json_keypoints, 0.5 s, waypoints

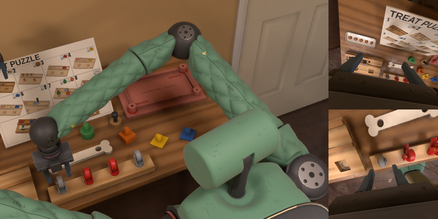R 470 378 106, 0 0 -100, -4 -100 0, 50. L 778 492 308, 0 0 -100, 0 -100 0, 110. Camera -410 417 1231, 63 -29 -71, -43 -90 -1
{"right": {"points": [470.0, 378.3, 226.1, 471.7, 413.5, 106.2, 469.0, 343.2, 106.1]}, "left": {"points": [778.0, 491.7, 428.0, 777.9, 426.6, 308.0, 777.8, 556.6, 307.9]}}

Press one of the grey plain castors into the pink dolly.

{"right": {"points": [470.5, 378.9, 174.8, 471.7, 409.4, 54.8, 469.6, 348.0, 54.8]}, "left": {"points": [778.2, 492.0, 427.6, 778.1, 426.9, 307.7, 778.0, 556.9, 307.6]}}
